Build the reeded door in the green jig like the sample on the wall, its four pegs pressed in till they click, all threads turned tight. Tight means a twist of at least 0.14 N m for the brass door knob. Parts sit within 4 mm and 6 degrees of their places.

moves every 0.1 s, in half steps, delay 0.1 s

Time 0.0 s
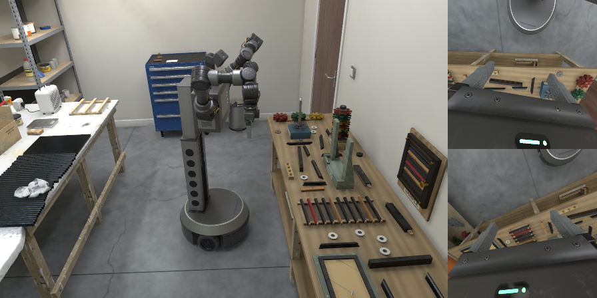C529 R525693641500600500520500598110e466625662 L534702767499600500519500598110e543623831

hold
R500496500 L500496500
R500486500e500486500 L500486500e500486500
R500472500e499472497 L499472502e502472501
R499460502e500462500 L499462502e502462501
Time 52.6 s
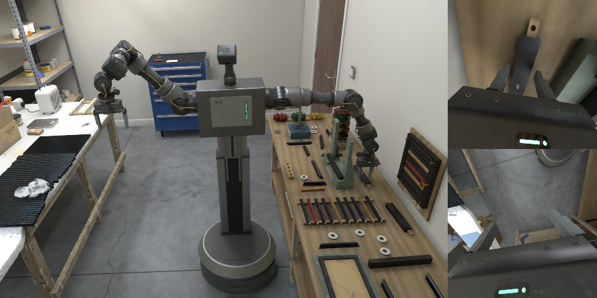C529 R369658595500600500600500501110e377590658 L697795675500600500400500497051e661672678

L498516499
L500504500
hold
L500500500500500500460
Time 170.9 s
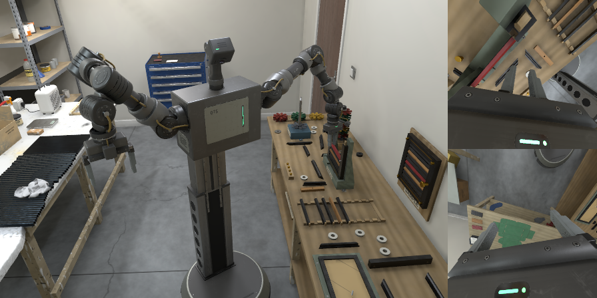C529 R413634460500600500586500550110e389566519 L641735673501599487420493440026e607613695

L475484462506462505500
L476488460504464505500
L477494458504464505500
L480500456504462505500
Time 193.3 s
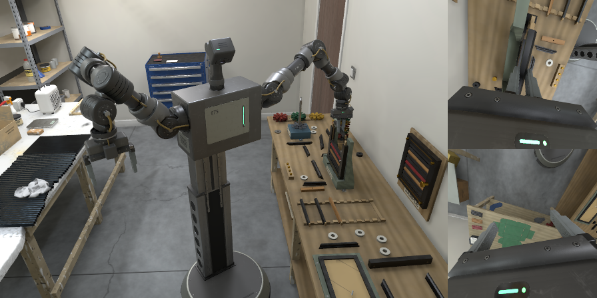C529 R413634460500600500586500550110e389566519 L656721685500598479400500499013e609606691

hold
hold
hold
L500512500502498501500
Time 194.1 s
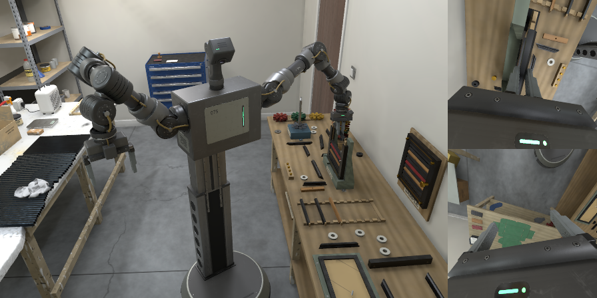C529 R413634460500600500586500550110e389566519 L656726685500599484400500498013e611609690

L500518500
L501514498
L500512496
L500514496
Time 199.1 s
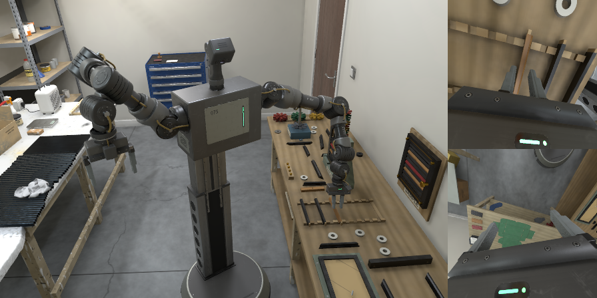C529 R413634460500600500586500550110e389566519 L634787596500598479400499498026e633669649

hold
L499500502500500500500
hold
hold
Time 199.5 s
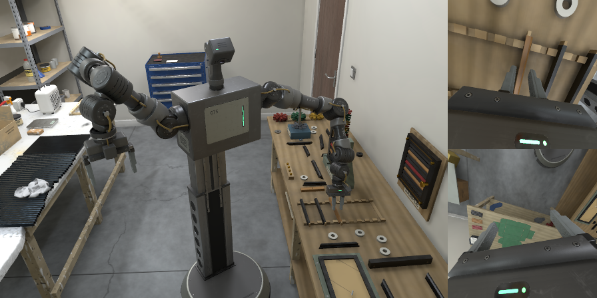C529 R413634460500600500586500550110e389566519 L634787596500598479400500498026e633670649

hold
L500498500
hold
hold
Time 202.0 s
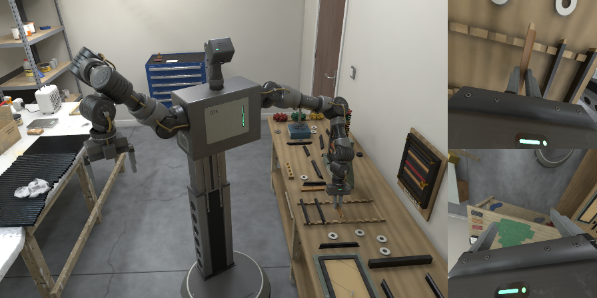C529 R413634460500600500586500550110e389566519 L634786597500598479400500499013e633669650

hold
L501496503
L502480514
L502458526
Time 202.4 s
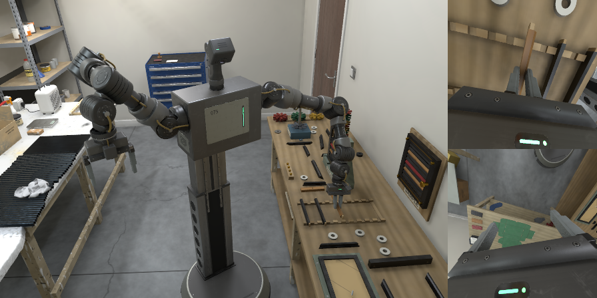C529 R413634460500600500586500550110e389566519 L634785597500598479400500499013e633669650

L506436539
L508424549
L510416555
L508416554
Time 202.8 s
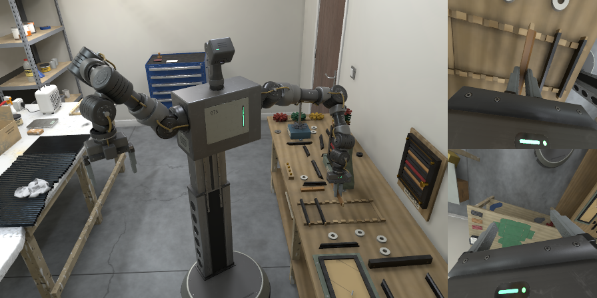C529 R413634460500600500586500550110e389566519 L635771606500598479400500499013e633658660

L507416556
L508418558
L510416559
L509420561
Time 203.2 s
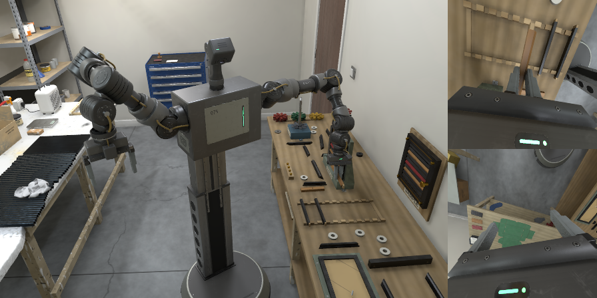C529 R413634460500600500586500550110e389566519 L637750620500598479400500499013e627637677

L508422563e457436556
L510420564
L510424566
L510428571
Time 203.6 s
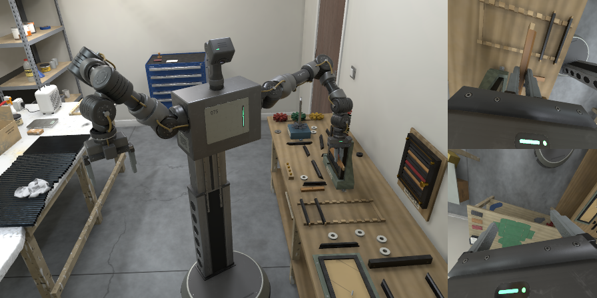C529 R413634460500600500586500550110e389566519 L639732635500598479400500499013e617622689

L512430572
L515432575
L515442580e448456531
L517450583500498500500
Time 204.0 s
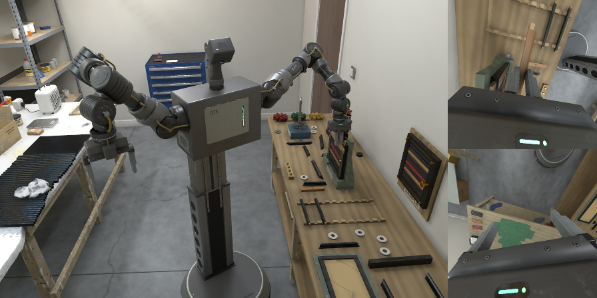C529 R413634460500600500586500550110e389566519 L642719649500598479400500499013e607612695

L523462591
L525474594
L531492595
L534510590
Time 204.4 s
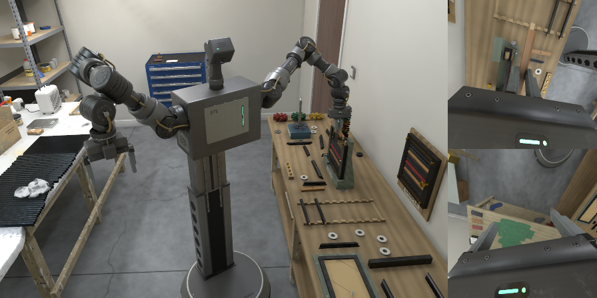C529 R412634460500600500586500550110e389566519 L648711672500598479400500498013e598605699

L534522577
L532530560
L525536534
L517536511
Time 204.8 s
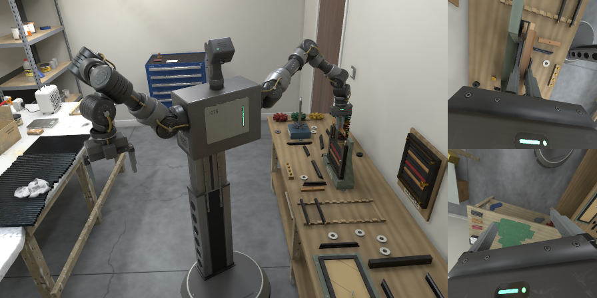C529 R413634461500600500586500550110e389566519 L655718685500598478400499498013e603610698

L507522499
hold
hold
hold
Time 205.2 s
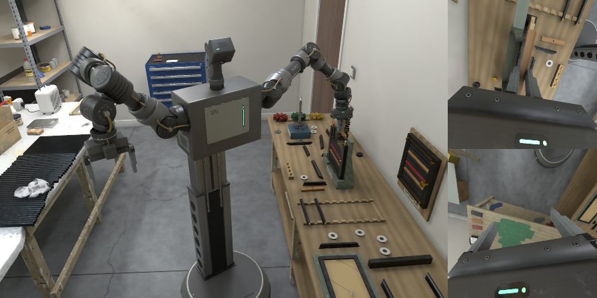C529 R413634460500600500586500550110e389566519 L656721685500598479400500498013e604612698

L500500500
hold
hold
hold
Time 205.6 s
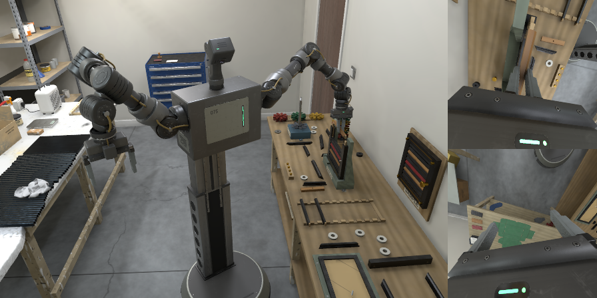C529 R413634460500600500586500550110e389566519 L656721685500598479400500498013e604612698

L500510500504500500500e502508501
L499522502506500501500
L499528502507500499500
L502526501509502500500
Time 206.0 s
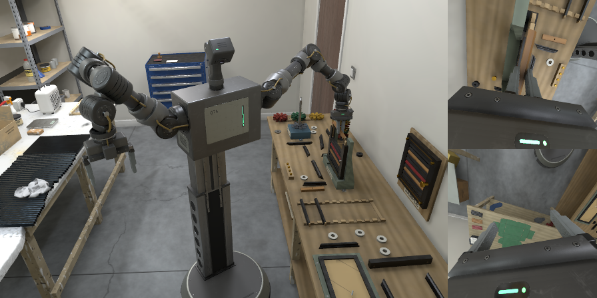C529 R413634460500600500586500550110e389566519 L656725685500598483400500498013e606614697

L502522501
L500516500
L499514497
L498512495
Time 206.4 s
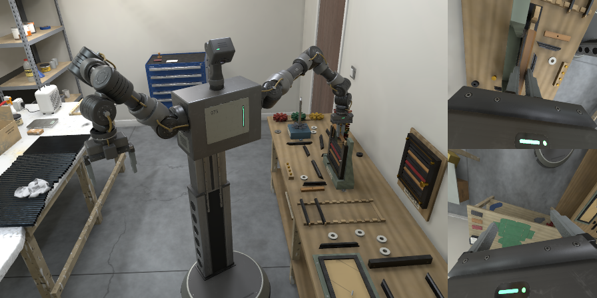C529 R413634460500600500586500550110e389566519 L656729685500599485400499499013e608617696

L500512496
L501518498
L499526502494498499500
L499534502488500498500
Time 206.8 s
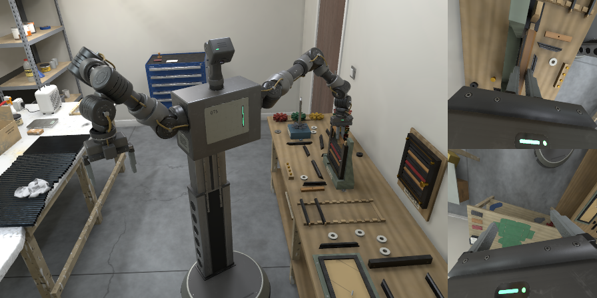C529 R413634460500600500586500550110e389566519 L656733685500599483400500498013e609619696

L501544503491500500500
L501548503
L500540500
L499526497e504524500
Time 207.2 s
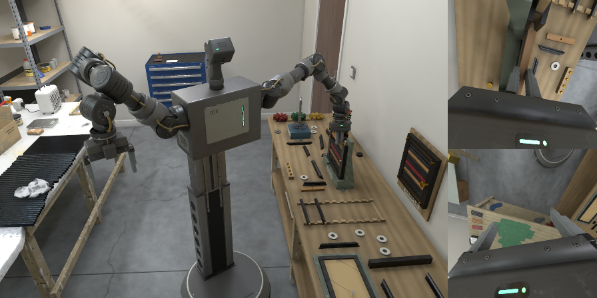C529 R413634461500600500586500550110e389566519 L656743685500598479400499499013e612626694

L500512500e498512504
Le500502500
hold
hold
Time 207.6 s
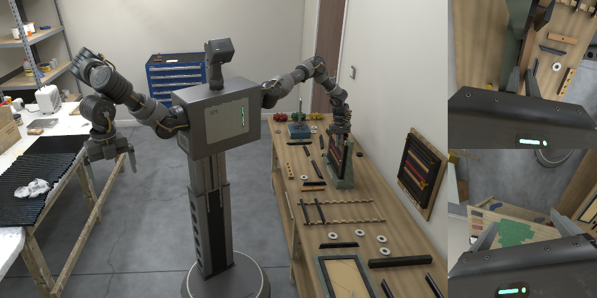C529 R412635460500600500586500550110e389566519 L656744685500598479400500498013e612628695

hold
hold
L500500500500500500513
hold
hold
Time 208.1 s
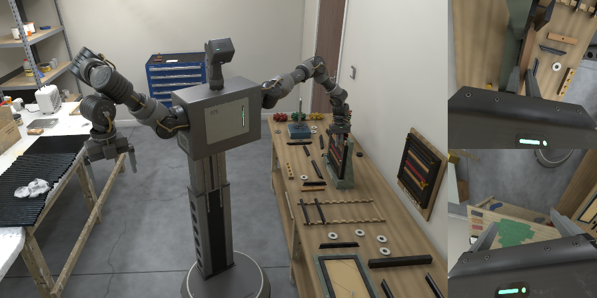C529 R413634460500600500586500550110e389566519 L656744685500598479400500498013e612628695

hold
L498498499
L498478499
L498456499
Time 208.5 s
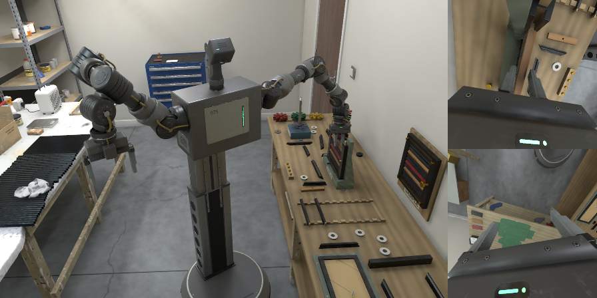C529 R413634460500600500586500550110e389566519 L656744685500598479400500498026e612628695

L480448494
L458450485
L435460468
L419474451e455466526
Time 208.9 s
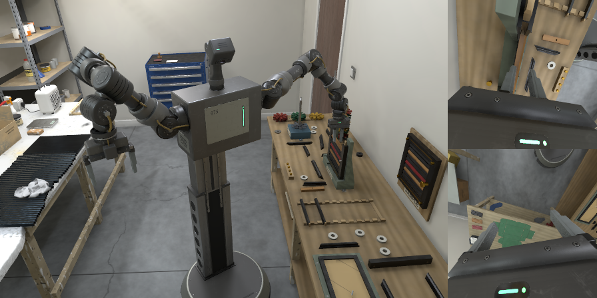C529 R413634460500600500586500550110e389566519 L650733683500598480400500498026e604616699

L421490436e464480522
L428502426e483494511
L437516417
L446526413
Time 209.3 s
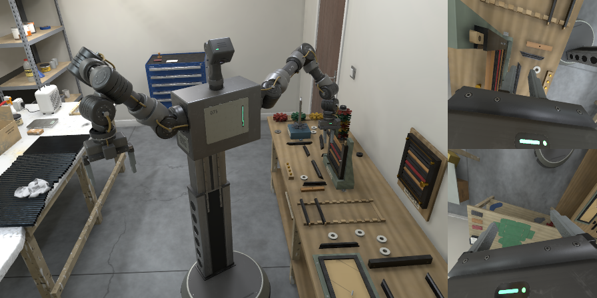C529 R412634460500600500586500550110e389566519 L633731668501598480400500498026e600614702

L454534411
L460538409
L466544410
L471548413
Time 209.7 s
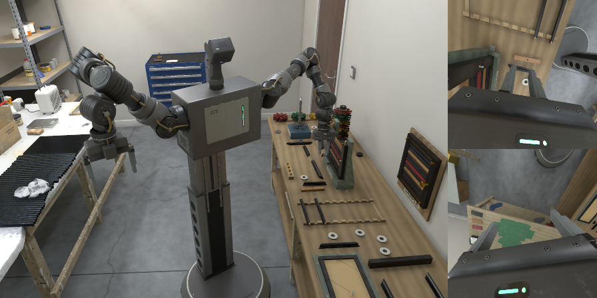C529 R413634460500600500586500550110e389566519 L623739648500598479400500498026e610623696

L476554413
L480556413
L483558417
L483564417
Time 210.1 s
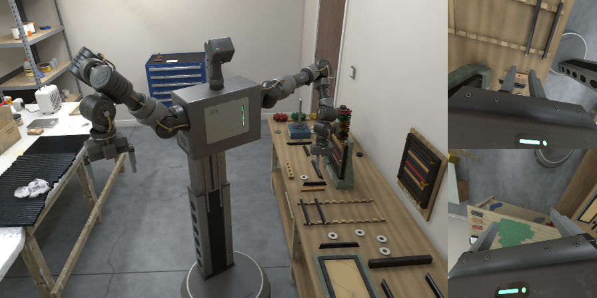C529 R413634460500600500586500550110e389566519 L618750632500598479400500498026e621633686

L486566418
L489568422
L491572426
L494574429
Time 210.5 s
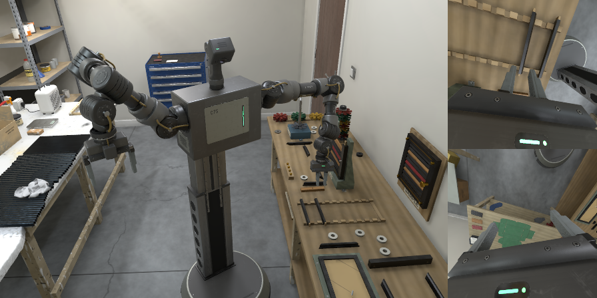C529 R413634460500600500586500550110e389566519 L615765614500598479400499498026e631649667

L496576435e515566411
L497574442e509560419
L498560456e500550439
L498544474e497536458
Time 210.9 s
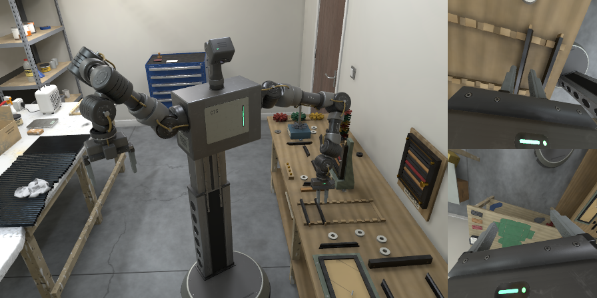C529 R413634460500600500586500550110e389566519 L614783598500598479400499498026e635666645

L499520488e499516481
hold
L500500500
L500500500
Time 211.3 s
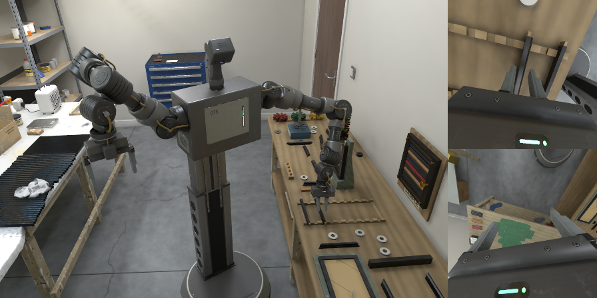C529 R413634460500600500586500550110e389566519 L614787596500598479400500498026e635668643

hold
hold
L500518504
L498536508
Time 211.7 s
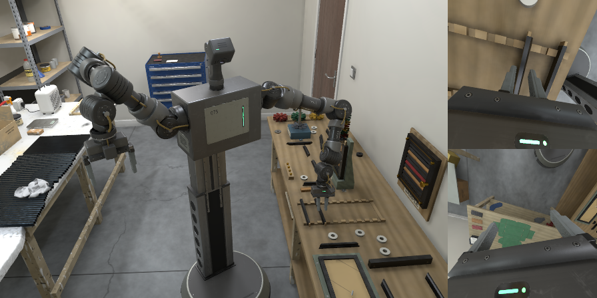C529 R413634460500600500586500550110e389566519 L614788595500598479400500498026e634669642

L497540505
L499536502
L500522500
L500508500
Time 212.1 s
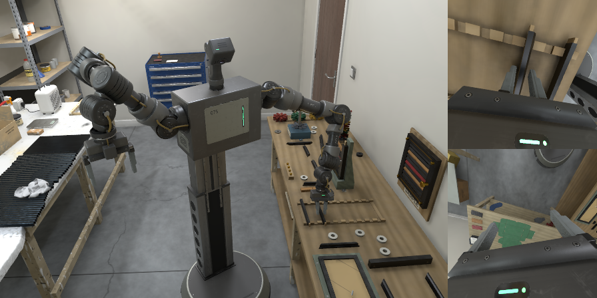C529 R413634460500600500586500550110e389566519 L613795596500598479400500498026e633674640

hold
L499498502501500498474
hold
L500500500
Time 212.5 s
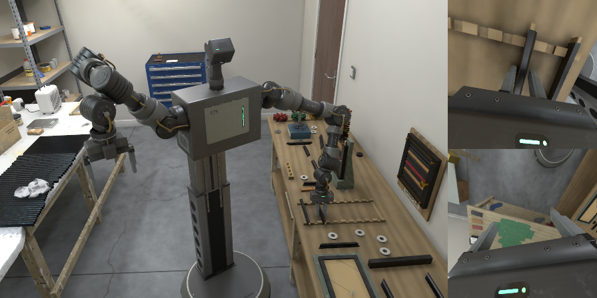C529 R413634460500600500586500550110e389566519 L613796596501598480400500498018e633675640

hold
L500498500
L500480500
L500460500
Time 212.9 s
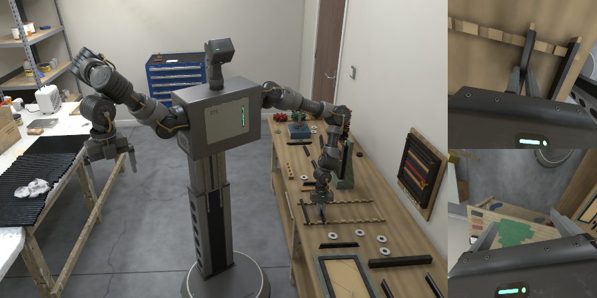C529 R413634460500600500586500550110e389566519 L613794596501598480400500498013e633673640

L500454500
L500458500
L500476500
hold
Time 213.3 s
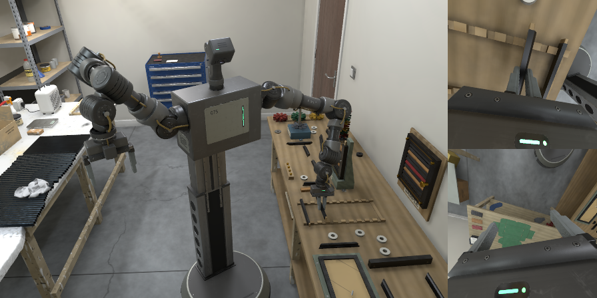C529 R413634460500600500586500550110e389566519 L613786596501598480400500498013e634668644

hold
L506482519
L513462540
L519444559
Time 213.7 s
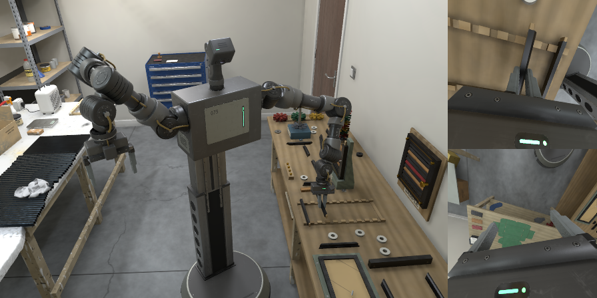C529 R413635460500600500586500550110e389566519 L614784599501598480400500498013e635666646

L521432572
L524424576
L525424574
L524424576
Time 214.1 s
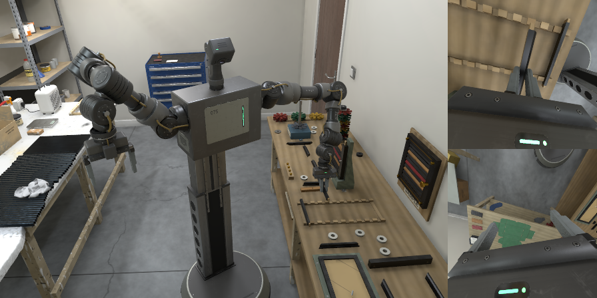C529 R413634461500600500586500550110e389566519 L620766617501598480400501498013e631648668

L525424574
L524424576
L525424574e440440581
L525426574e436440575
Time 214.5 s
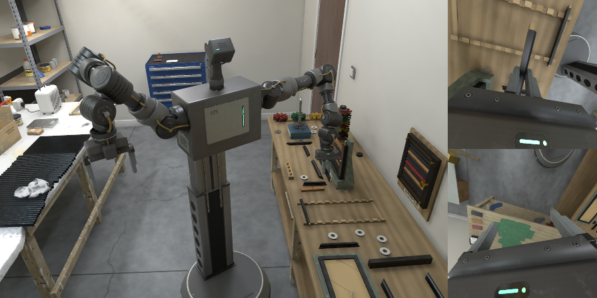C529 R413634460500600500586500550110e389566519 L626749633501598480400501499013e620633687

L526424575e435442563
L528426576
L529428574
L533428576
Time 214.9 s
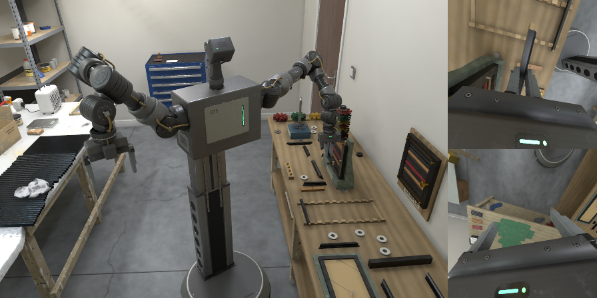C529 R413634460500600500586500550110e389566519 L632732650501598479400500498013e605620699

L536434578
L540438579
L543444581
L550454585e483480502
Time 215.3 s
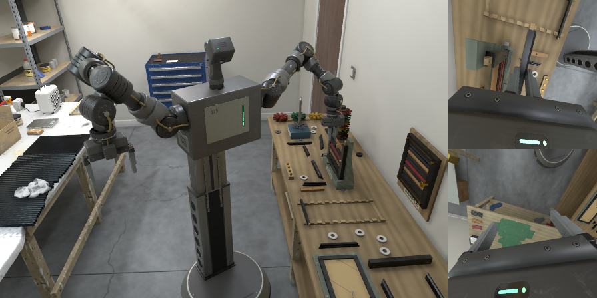C529 R413634460500600500586500550110e389566519 L640718667501598479400500498013e596610703

L558470584
L560492574
L556512561500500500500
L541530535
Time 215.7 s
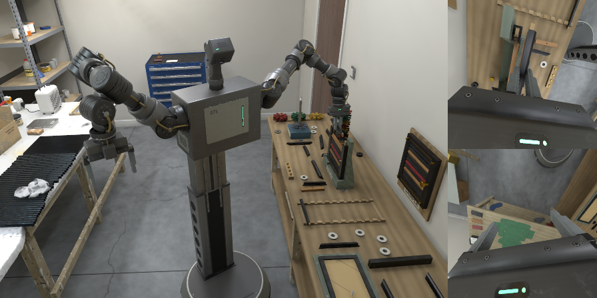C529 R413634460500600500586500550110e389566519 L653715683500598479400500499013e599611701

L525536513
L511524501
hold
hold
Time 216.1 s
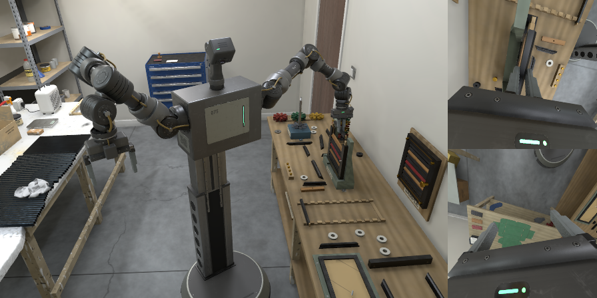C529 R413634460500600500586500550110e389566519 L656721685500598479400500499013e603614700

hold
hold
hold
L501514498503500499500
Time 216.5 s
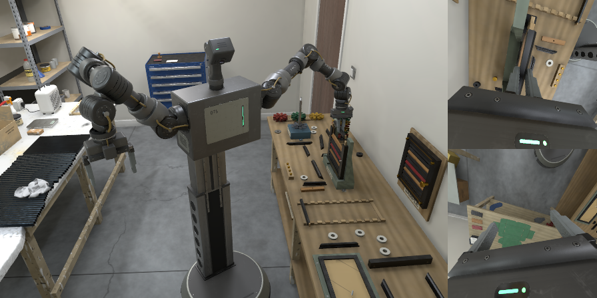C529 R413634460500600500586500550110e389566519 L656720685501598479400500498013e603614700

L498524499506500501500
L498526499509500500500
L500526500509500500500
L500522500
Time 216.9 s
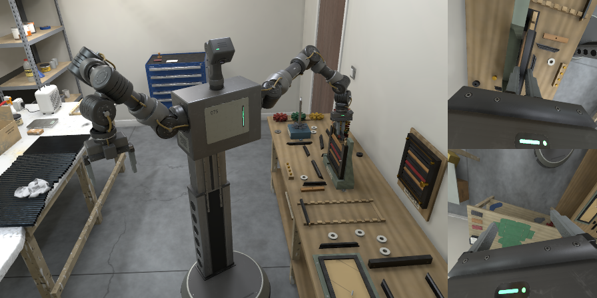C529 R413634460500600500586500550110e389566519 L656725685501599484400500498013e605616699

L499516502
L499514497
L500512496e504514500
L499514497e504514500
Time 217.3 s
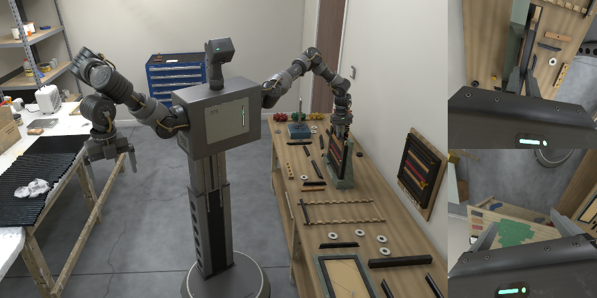C529 R413634460500600500586500550110e389566519 L656729685500599485400500498013e607618698

L500516500e504514500
L500518500494500499500
L499520502489500499500
L499524502491500500500
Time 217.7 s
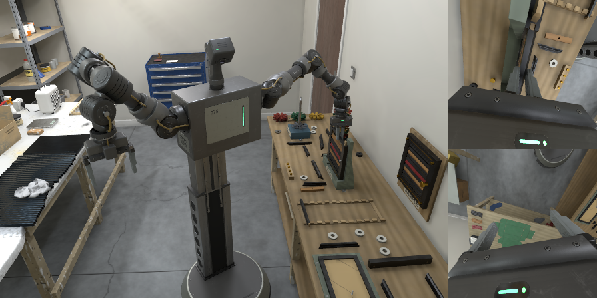C529 R413634460500600500586500550110e389566519 L656734685501598481400500498013e607622698

L502528501
L500526500
L500518500
L500508500
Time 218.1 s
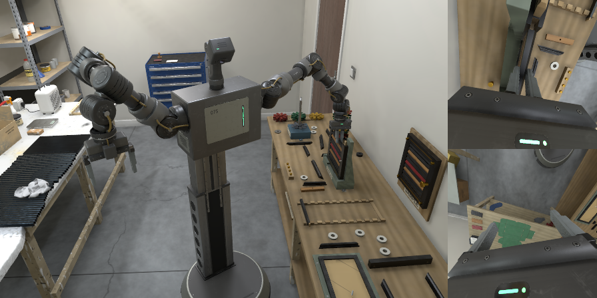C529 R413634460500600500586500550110e389566519 L656739685500598479400500498013e609625698

hold
L500504500
hold
hold
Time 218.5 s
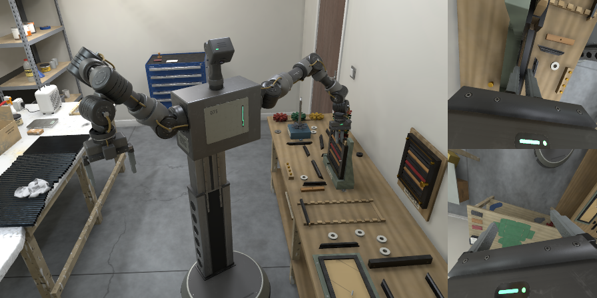C529 R412635460500600500586500550110e389566519 L656739685501598479400500498013e609626697

hold
L500504500500500500513
hold
hold
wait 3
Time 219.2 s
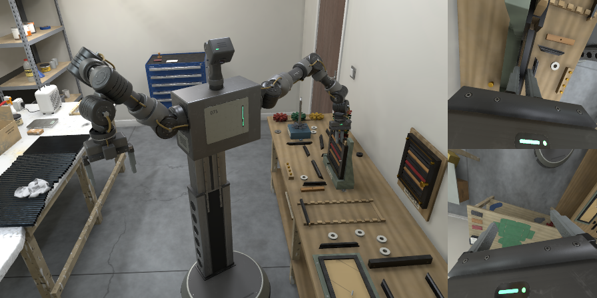C529 R412635460500600500586500550110e389566519 L656739685501598479400501498013e609626698

hold
hold
L500486500
L498462499
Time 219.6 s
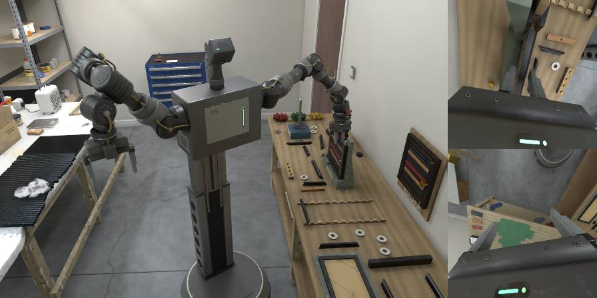C529 R413634460500600500586500550110e389566519 L656739685501598479400500498026e609625698

L495448497502496501500
L487444491501486503500
L480450483503476504500
L472460476503470506500e471478516
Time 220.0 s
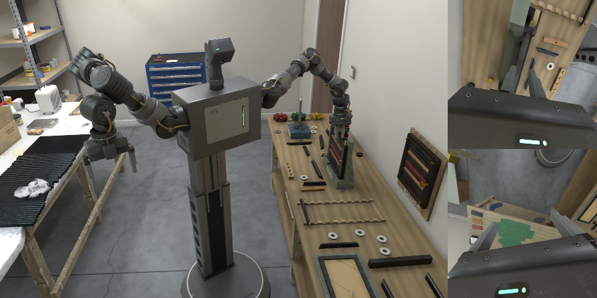C529 R413634460500600500586500550110e389566519 L653727683501598481401499488026e604617700

L468468470505466507500e474486516
L467472467505462507500
L467476465503462506500
L467482460503464506500
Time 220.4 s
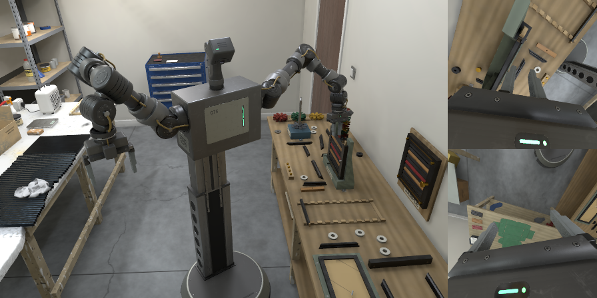C529 R413634460500600500586500550110e389566519 L646721676501599485408495461026e598614703

L468488458503464506500
L467492456503464506500
L467496456503464506500
L467502456504462505500
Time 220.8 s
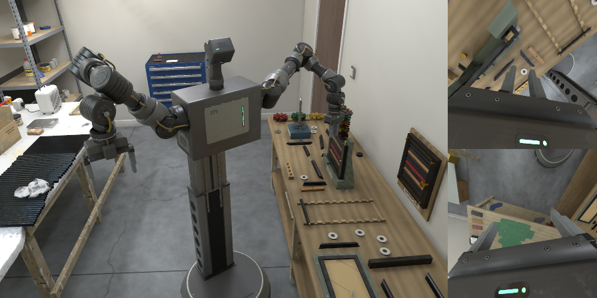C529 R413634460500600500586500550110e389566519 L640719667501599488420493440026e597614704

L469506455504462505500e510512498
L469510455504464505500e517518493
L471514456504464505500
L471516456504462505500
